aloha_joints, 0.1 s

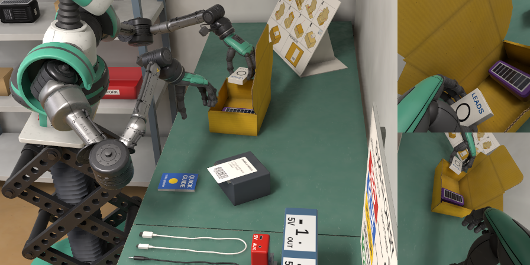R joints 61 52 -46 140 58 -84 25, 404 -81 163, 10 -8 -99, 70 71 1, 74, tips 15 2 125, 21 91 125, 4 92 125, -13 92 122, -27 90 109. L joints 43 53 -25 108 65 -72 5, 545 230 109, -2 -7 -100, -88 47 -2, 49, tips 15 -13 124, 21 -77 125, 4 -77 125, -13 -77 121, -28 -73 109. Torso joints 202. Base. Camera 525 -1534 982, -7 85 -53, 100 3 -8
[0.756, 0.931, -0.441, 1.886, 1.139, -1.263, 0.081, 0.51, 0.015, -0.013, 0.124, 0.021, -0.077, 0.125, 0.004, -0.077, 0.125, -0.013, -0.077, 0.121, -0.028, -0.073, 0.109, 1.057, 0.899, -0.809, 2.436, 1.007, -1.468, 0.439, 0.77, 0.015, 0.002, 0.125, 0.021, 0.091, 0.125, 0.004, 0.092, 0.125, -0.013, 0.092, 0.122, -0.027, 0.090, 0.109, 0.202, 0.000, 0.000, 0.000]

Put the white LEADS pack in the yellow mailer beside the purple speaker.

[0.799, 0.847, -0.517, 1.942, 0.936, -1.315, 0.343, 0.35, 0.015, -0.037, 0.120, 0.021, -0.063, 0.123, 0.004, -0.070, 0.123, -0.012, -0.074, 0.122, -0.027, -0.073, 0.109, 1.056, 0.900, -0.808, 2.437, 1.007, -1.467, 0.438, 0.77, 0.015, 0.003, 0.125, 0.021, 0.091, 0.125, 0.004, 0.092, 0.125, -0.013, 0.092, 0.122, -0.028, 0.093, 0.107, 0.202, 0.000, 0.000, 0.000]
